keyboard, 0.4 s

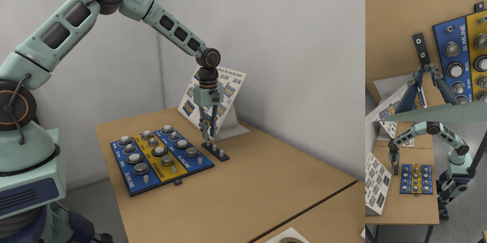R 79 382 745, 0 100 0, -90 0 -44, 22. Base. Camera 435, -2 40 91, 100 6 0

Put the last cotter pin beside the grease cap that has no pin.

> f1 x22
